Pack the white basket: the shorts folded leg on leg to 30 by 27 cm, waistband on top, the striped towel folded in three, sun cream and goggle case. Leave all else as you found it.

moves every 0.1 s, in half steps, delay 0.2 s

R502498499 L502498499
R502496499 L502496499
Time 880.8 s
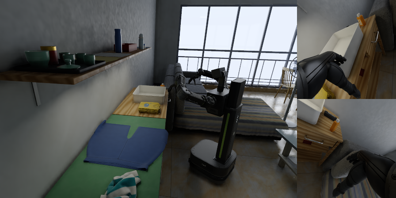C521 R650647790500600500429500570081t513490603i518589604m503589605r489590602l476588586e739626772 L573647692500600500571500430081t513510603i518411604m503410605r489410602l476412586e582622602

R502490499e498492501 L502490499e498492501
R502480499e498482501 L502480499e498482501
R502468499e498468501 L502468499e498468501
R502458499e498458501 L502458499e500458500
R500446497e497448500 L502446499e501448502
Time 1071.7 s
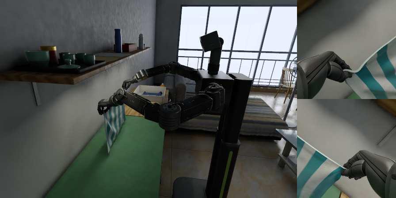C521 R454610580465593488406465507000t513535605i519545606m504541605r489538602l476540592e559565615 L437610472470593522591535477000t512468604i518458605m503461606r489462602l476460592e527582405

R574554487501500504500 L575554489501500504500
R571556487 L571556490
R570558488501500504500 L569558491498500504500
R568558490502500503500 L568558490498500504500
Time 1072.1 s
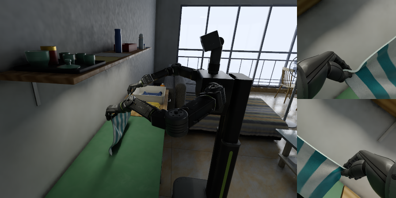C521 R465618579463592489407463507000t513535605i519545606m504541605r489538602l476540592e566570620 L448618470468592522590537478000t512468604i518458605m503461606r489462602l476460592e533585398

R568560490504500505500 L568558490498500504500
R567560488 L568560490499500506500
R565560489501500504500 L567560491
R565562489501500504500 L565562489498500504500
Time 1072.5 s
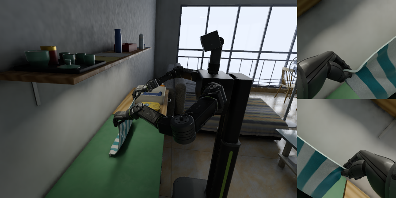C521 R475627577461591491408461507000t513535605i519545606m504541605r489538602l476540592e573577623 L458627469465591521589539478000t512468604i518458605m503461606r489462602l476460592e539590393

R565564489501500504500 L564562491498500504500
R564564491502500503500 L564564491e530518484
R564564491502500503500e524526504 L564564491499500506500
R563564489502500503500 L564564491
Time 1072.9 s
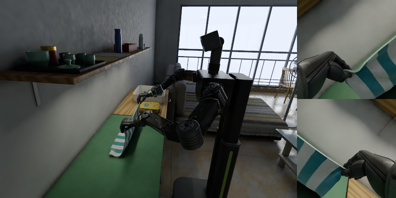C521 R485637576458591492409459506000t513535605i519545606m504541605r489538602l476540592e579583625 L468637467463591521588541478000t512468604i518458605m503461606r489462602l476460592e545594390

R563564489501500504500 L564564491501500504500
R563566489501500504500 L563566489501500504500
R563566489502500506500 L562566492499500506500
R563566489 L562566492
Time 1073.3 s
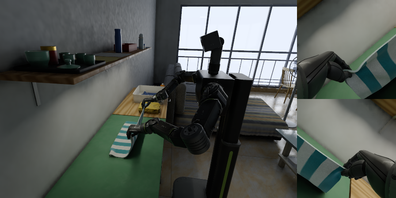C521 R493646574457590493410457506000t513535605i519545606m504541605r489538602l476540592e583587626 L476646466461590520587543478000t512468604i518458605m503461606r489462602l476460592e550597388

R561566490504500505500 L562566492499500506500
R561566490504500505500 L561566490498500507500
R561566490503500508500 L561566490498500507500
R561566490503498508500 L561568490499500508500
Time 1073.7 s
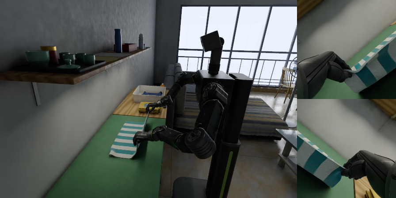C521 R504657573454589494411455505000t513535605i519545606m504541605r489538602l476540592e586593625 L487657464458589520586546478000t512468604i518458605m503461606r489462602l476460592e555601386

R561566490505498509500e507536489 L559568491499500508500e522530505
R557564491505498509500 L557564491499502511500
R552560492506498511500 L552560492499502511500
R542550492505498509500 L543548494499502511500
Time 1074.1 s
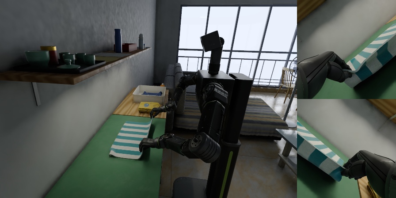C521 R513668571451587496413451504000t513535605i519545606m504541605r489538602l476540592e589598624 L496668463454587519584549477000t512467604i518458605m503461606r489462602l476460592e560606387

R533538494503498508500 L535538496499502508500
R522524495 L523522497
hold
R506504498
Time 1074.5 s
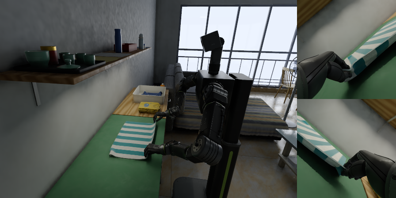C521 R519676570447584497415447502000t513535605i519545606m504541605r489538602l476540592e589603622 L503676462450584519581554476000t513467604i518458605m503461606r489462602l476460592e563610388

hold
hold
hold
R516498498 L516500498
R530498496 L529500495
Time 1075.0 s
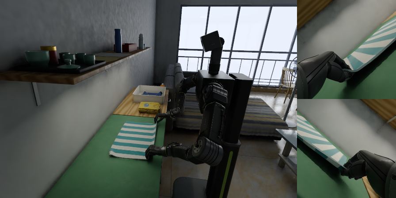C521 R521678570446584497416446501000t513535605i519545606m504541605r489538602l476540592e589605622 L504678462449584519580555476000t513467604i518458605m503461606r489462602l476460592e564611388

R543498494 L543500494
R546498494 L545498493
R535500496 L535498493
hold
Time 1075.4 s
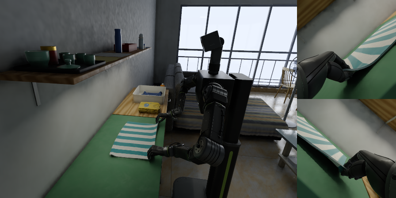C521 R524678569446584497416446501000t513535605i519545606m504541605r489538602l476540592e591604622 L507678461449584519580555476000t513467604i518458605m503461606r489462602l476460592e565611387

L509500498
hold
hold
hold
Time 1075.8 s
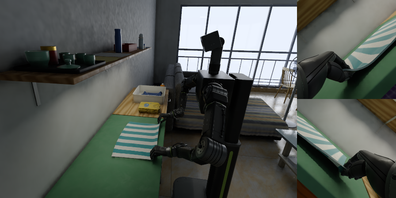C521 R528678569446584497416446501000t513535605i519545606m504541605r489538602l476540592e593604623 L511678461449584519580555476000t513467604i518458605m503461606r489462602l476460592e566610386

R507498499t507545468i496472484 L506498498t507459472r500499500
R510498500t505533481i497482491m499497497r499506501l499505501 L509498498t505469483i498515492m501505496r499493501l498495501
R512498499t501505495i499502498m499511500r499515501l498518501 L510498497t501495497i500492501m500487501r499486501l498483501
R513498497t500482500i499516500m499517501r500522501l500523500 L513498497t500516500i500481500m500479500r498475501l500477500
R513498497t499478499i499519499m500521501r501517500 L513498497t500521500i500481500m501482499r501484500
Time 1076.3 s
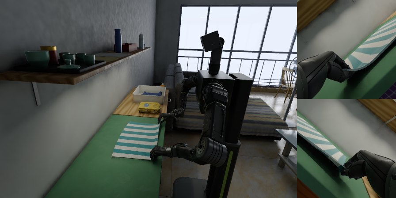C521 R529678569446584497416446501000t513535605i519546606m504543605r489541603l476543593e593604623 L512678460449584519580555476000t512467604i518457606m503459606r489458603l475457592e567610386

R513498497t500477500i499518499r501509499l501508499 L513498497t500521501i499483498m501485499r502492499
R513498500t500490500i499507499m500507500r500506499l501505499 L513498497t500509500i500492499m500493499r502495499l501495499
R514496499t500498500i500501500m500501500 L515498496t500502500i500498500m500497500r500496499
R527492499499500498500 L528494493499500498500l501498500
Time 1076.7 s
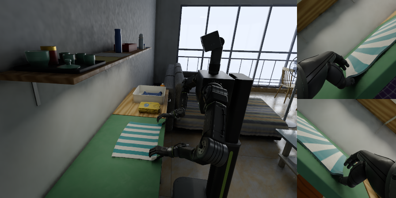C521 R531678568446584497416446501037t513515604i518565605m503564605r489560603l476563592e594604623 L514677460449584519580555476036t513485604i518436605m504438605r490440603l476436592e567610386

R539484497501500494500 L537484492498500494500
R536462500501496489500i500499500e523460520 L533460500496504488500
R520438502502492483500e527436527 L521436517492510483500
R497418510503484478500 L503418543488522479500
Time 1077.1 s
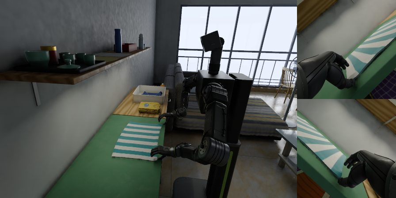C521 R534676568447585497415447501037t513515604i518564605m503564605r489564602l476566592e596603624 L517676459450585519581553475037t513486604i518436605m503436605r489436602l477434592e569608385

R479414512505478473500 L493414569487532477500
R463428511506472475500 L493426592487538477500
R446446509505470478500 L494446606487542480500e438510528
R429464510504468482500 L500462620488544481500e423528548
